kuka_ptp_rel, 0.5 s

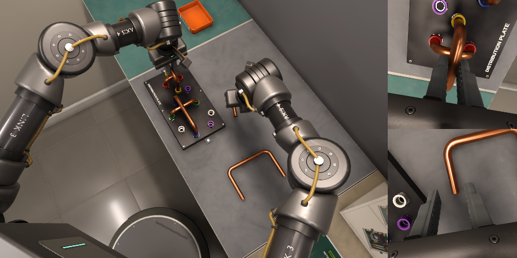R joints 93 5 -108 60 -63 6 115, 674 -67 934, 20 13 -97, 54 -84 0, 32. L joints 101 5 -130 50 -65 33 15, 676 188 963, 0 0 -100, -83 55 0, 13. Torso joints 761. Base. Camera 271 -113 1745, 30 16 -94, 44 -90 -2

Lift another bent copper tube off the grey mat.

R: PTP_REL {A1 -3.01, A2 -4.68, A3 -2.31, A4 -10.35, A5 2.22, A6 2.63, A7 -4.23}
L: PTP_REL {A1 -0.77, A2 -0.04, A3 -0.15, A4 -0.49, A5 0.45, A6 -0.29, A7 -0.11}
L: GRIP(0.0)
